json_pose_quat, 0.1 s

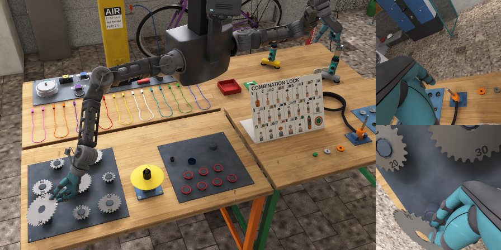R 313 -945 101, 25 -96 -15, -4 14 -99, 0, tips 17 41 123, 23 53 124, 7 52 124, -11 43 56. L 461 400 488, 1 0 -100, -97 -25 -1, 72, tips 15 12 123, 15 -106 124, 6 -44 74, -10 -40 66. Base. Camera 1377 -1013 1303, -63 43 -65, 55 83 2
{"right": {"position": [0.313, -0.945, 0.101], "rotation": [0.081, -0.100, 0.751, -0.648], "gripper": 0.000, "thumb": [0.017, 0.041, 0.123], "index": [0.023, 0.053, 0.124], "middle": [0.007, 0.052, 0.124], "ring": [-0.011, 0.043, 0.056]}, "left": {"position": [0.461, 0.400, 0.488], "rotation": [0.003, -0.792, 0.611, -0.006], "gripper": 0.072, "thumb": [0.015, 0.012, 0.123], "index": [0.015, -0.106, 0.124], "middle": [0.006, -0.044, 0.074], "ring": [-0.010, -0.040, 0.066]}, "base": [0.000, 0.000, 0.000]}

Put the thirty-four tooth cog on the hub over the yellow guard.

{"right": {"position": [0.313, -0.944, 0.102], "rotation": [0.082, -0.099, 0.750, -0.649], "gripper": 0.001, "thumb": [0.017, 0.063, 0.113], "index": [0.021, 0.046, 0.121], "middle": [0.005, 0.041, 0.119]}, "left": {"middle": [0.006, -0.043, 0.075]}}
